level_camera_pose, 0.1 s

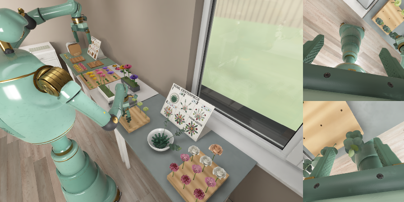R -205 777 889, 8 100 2, 30 0 -95, 76. L -491 323 1137, 0 100 0, 90 0 -44, 110. Base. Camera 1816, -2 61 79, 100 3 0
R449694472508600502530500405076 L377581534500600500590500456110 B500500500

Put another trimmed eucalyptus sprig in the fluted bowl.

R448703472511599503537499407076
